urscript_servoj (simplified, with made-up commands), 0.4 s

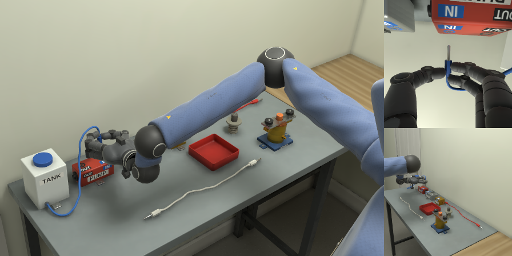R joints 96 18 -110 101 -64 -78 83, 980 4 135, 98 -10 -16, 11 99 1, 6, tips 0 -16 158, 15 14 160, -15 10 161. Torso joints 606. Base. Camera -104 751 1072, 56 -61 -56, -70 -71 6
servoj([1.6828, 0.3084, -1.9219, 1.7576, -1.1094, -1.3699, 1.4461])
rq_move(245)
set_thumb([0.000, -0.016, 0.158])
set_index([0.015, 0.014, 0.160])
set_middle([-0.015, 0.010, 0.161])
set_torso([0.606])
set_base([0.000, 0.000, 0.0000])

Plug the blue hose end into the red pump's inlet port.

servoj([1.6823, 0.3028, -1.9453, 1.7524, -1.0810, -1.3723, 1.4417])
rq_move(255)
set_thumb([0.000, -0.008, 0.154])
set_index([0.015, 0.008, 0.157])
set_middle([-0.015, 0.003, 0.156])
set_base([0.000, 0.000, -0.0003])
